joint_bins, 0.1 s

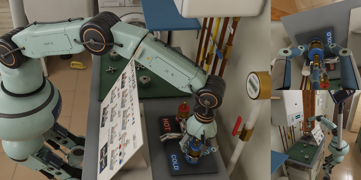R joints 26 57 50 4 66 -166, 586 -299 105, -1 0 -100, -75 66 1, 51, tips 0 -33 146, 29 16 146, -29 17 147. Torso joints 269. Base. Camera 349 -807 827, 4 75 -66, 100 -6 0

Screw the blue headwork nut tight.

128 128 128 128 128 137 74 128 130 128 126 127 128 130 127 128 128 128 128 128
